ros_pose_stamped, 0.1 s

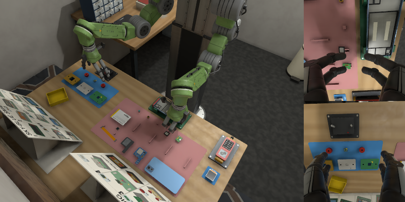R 426 -285 106, 0 0 -100, 0 100 0, 126, tips 18 -74 147, 18 74 147, -18 74 147, -18 -74 147. L 409 220 53, -1 -1 -100, -100 8 1, 38, tips 18 28 131, 18 -26 131, -18 -26 131, -18 26 131. Base. Camera 894 444 889, -50 -37 -79, -61 79 1
right_pose: {position: {x: 0.4256, y: -0.2846, z: 0.1061}, orientation: {x: 0.000, y: -1.000, z: 0.000, w: 0.001}}
right_gripper: {position: 0.1261}
right_thumb: {thumb_x: 0.0184, thumb_y: -0.0738, thumb_z: 0.1467}
right_index: {index_x: 0.0184, index_y: 0.0737, index_z: 0.1467}
right_middle: {middle_x: -0.0184, middle_y: 0.0737, middle_z: 0.1467}
right_ring: {ring_x: -0.0184, ring_y: -0.0737, ring_z: 0.1467}
left_pose: {position: {x: 0.4089, y: 0.2197, z: 0.0526}, orientation: {x: 0.678, y: -0.735, z: 0.000, w: 0.006}}
left_gripper: {position: 0.0380}
left_thumb: {thumb_x: 0.0184, thumb_y: 0.0283, thumb_z: 0.1309}
left_index: {index_x: 0.0184, index_y: -0.0258, index_z: 0.1307}
left_middle: {middle_x: -0.0184, middle_y: -0.0262, middle_z: 0.1309}
left_ring: {ring_x: -0.0184, ring_y: 0.0258, ring_z: 0.1306}
base: {forward: 0.0000, left: 0.0000, turn_left: 0.000}

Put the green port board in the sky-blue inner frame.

right_pose: {position: {x: 0.4255, y: -0.2846, z: 0.1061}, orientation: {x: 0.000, y: -1.000, z: 0.000, w: 0.001}}
right_index: {index_x: 0.0184, index_y: 0.0736, index_z: 0.1467}
right_middle: {middle_x: -0.0184, middle_y: 0.0736, middle_z: 0.1467}
left_pose: {position: {x: 0.4323, y: 0.2441, z: 0.0344}, orientation: {x: 0.668, y: -0.744, z: -0.002, w: 0.001}}
left_gripper: {position: 0.0342}
left_thumb: {thumb_x: 0.0184, thumb_y: 0.0265, thumb_z: 0.1318}
left_index: {index_x: 0.0184, index_y: -0.0244, index_z: 0.1305}
left_middle: {middle_x: -0.0184, middle_y: -0.0241, middle_z: 0.1309}
left_ring: {ring_x: -0.0184, ring_y: 0.0244, ring_z: 0.1304}
base: {forward: -0.0001, left: 0.0000, turn_left: 0.000}
